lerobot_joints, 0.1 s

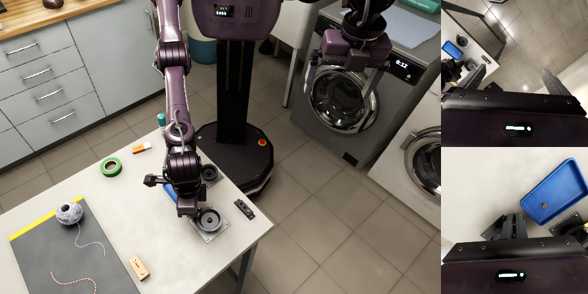R joints 62 -12 -7 28 -2 -90 -81, 691 -68 21, 0 0 -100, -99 -12 0, 5. L joints 146 18 -144 73 -84 57 122, 546 242 352, 0 0 -100, 0 100 0, 110. Torso joints 732. Camera 1044 45 763, -61 -6 -79, -10 99 0
{"right_j1.pos": 61.8, "right_j2.pos": -12.3, "right_j3.pos": -6.7, "right_j4.pos": 27.9, "right_j5.pos": -2.1, "right_j6.pos": -90.1, "right_j7.pos": -80.7, "right_grip.pos": 4, "left_j1.pos": 145.9, "left_j2.pos": 17.8, "left_j3.pos": -143.6, "left_j4.pos": 72.9, "left_j5.pos": -83.9, "left_j6.pos": 57.2, "left_j7.pos": 121.9, "left_grip.pos": 100, "t1.pos": 732.1}

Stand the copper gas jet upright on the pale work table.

{"right_j1.pos": 60.3, "right_j2.pos": -10.8, "right_j3.pos": -11.7, "right_j4.pos": 33.1, "right_j5.pos": -2.2, "right_j6.pos": -94.3, "right_j7.pos": -79.9, "right_grip.pos": 3, "left_j1.pos": 146.0, "left_j2.pos": 17.9, "left_j3.pos": -143.6, "left_j4.pos": 72.9, "left_j5.pos": -83.9, "left_j6.pos": 57.2, "left_j7.pos": 122.0, "left_grip.pos": 100, "t1.pos": 732.1}
